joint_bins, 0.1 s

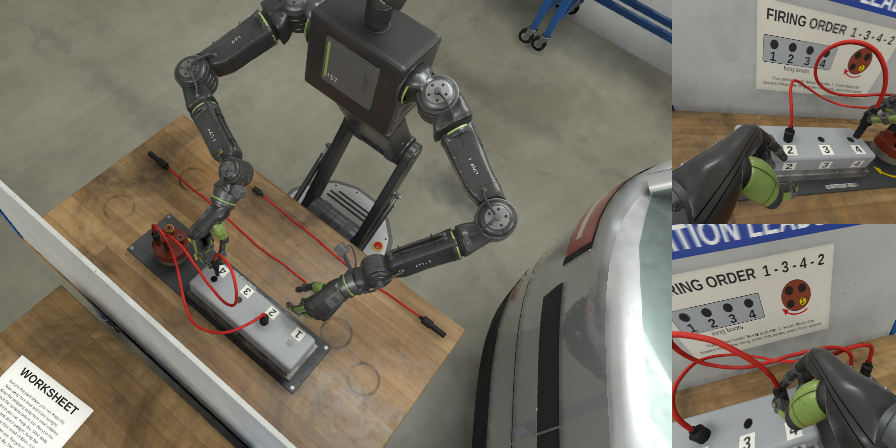R joints 68 20 -85 88 18 -57 130, 619 37 183, 34 63 -70, 88 -48 0, 3, tips 16 34 123, 16 58 124, 7 45 63, -10 43 56, -22 42 51. L joints 63 64 -90 97 56 -12 79, 539 228 127, 14 -69 -71, -98 -19 -1, 17, tips 15 -24 125, 15 -70 125, 6 -43 74, -10 -40 66, -21 -39 59. Torso joints 469. Base. Camera 962 505 1369, -45 -23 -86, -63 77 12

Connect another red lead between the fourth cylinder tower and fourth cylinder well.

126 128 128 126 124 131 129 0 128 128 128 128 128 128 128 128 128 128 128 128 128 128 128 128 128 128 128 128 128 128 46 128 128 128 128 128 128 128 128 128 128 128 128 128 128 128 128 128 128 128
